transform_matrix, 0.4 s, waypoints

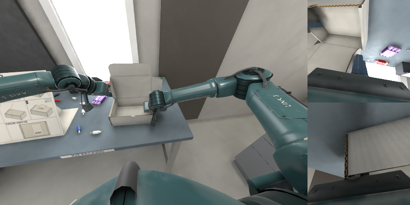R 522 -97 21, 56 -4 -83, 9 100 2, 9. L 560 123 138, 56 -32 -76, 38 92 -11, 0. Base. Camera 110 -16 448, 74 -15 -66, -19 -98 0
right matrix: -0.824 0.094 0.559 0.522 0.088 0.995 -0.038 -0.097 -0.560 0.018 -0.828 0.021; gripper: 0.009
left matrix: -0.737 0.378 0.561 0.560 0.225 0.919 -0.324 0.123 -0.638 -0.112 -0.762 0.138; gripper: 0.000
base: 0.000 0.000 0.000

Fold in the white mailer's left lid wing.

right matrix: -0.800 0.086 0.594 0.523 0.071 0.996 -0.048 -0.100 -0.596 0.004 -0.803 0.007; gripper: 0.000
left matrix: -0.738 0.381 0.556 0.571 0.229 0.918 -0.325 0.078 -0.634 -0.112 -0.765 0.128
